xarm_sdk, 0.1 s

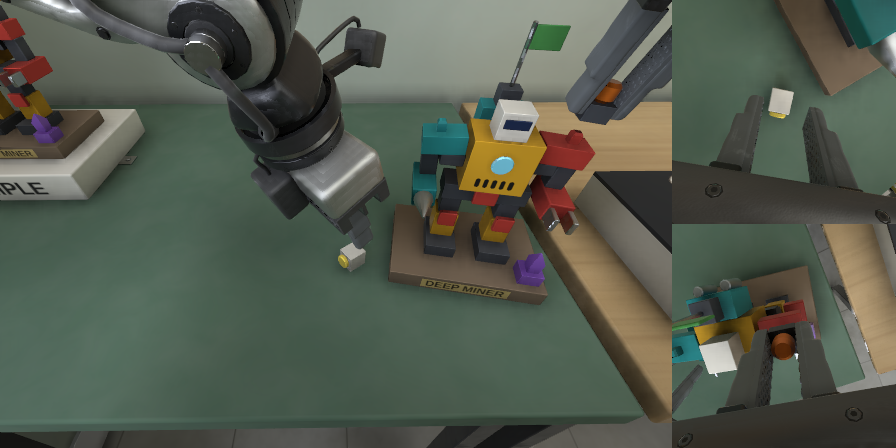R 390 -158 195, 21 8 -97, -5 -99 -9, 19. L 349 32 72, 26 -26 -93, -71 -71 0, 32. Base. Head 8 45. Camera 121 11 297, 70 10 -70, 14 -99 0
right.set_servo_cartesian([389.6, -157.6, 195.3, -174.8, -11.9, -4.2])
right.set_gripper_position(147)
left.set_servo_cartesian([349.2, 32.1, 71.7, -179.9, -21.8, -45.2])
left.set_gripper_position(248)
base.move(0.0, 0.0, 0.0)
head.move(8.1, 44.7)

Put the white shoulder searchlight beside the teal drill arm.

right.set_servo_cartesian([389.5, -157.1, 191.8, -174.8, -12.0, -4.2])
right.set_gripper_position(64)
left.set_servo_cartesian([350.8, 31.4, 62.2, -179.9, -21.8, -45.2])
